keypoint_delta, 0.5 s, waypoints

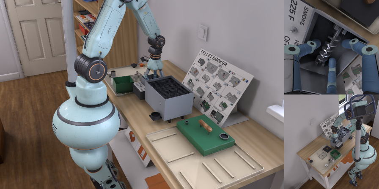R 68 681 1350, -2 100 5, 92 0 39, 52, tips 0 -35 147, 29 17 146, -28 18 147. Base. Camera 786, 0 50 87, 100 1 0

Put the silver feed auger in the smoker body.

R501459496494500500505500504t500501500i501500500m490500501 B500500500
